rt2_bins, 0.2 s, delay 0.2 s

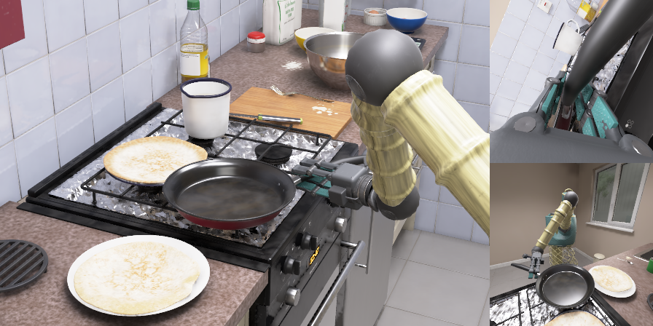R 168 -1059 82, 47 -88 -11, -23 0 -97, 29. Camera 869 371 904, -32 -83 -45, -93 36 1

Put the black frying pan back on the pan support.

0 127 130 129 128 128 128 127
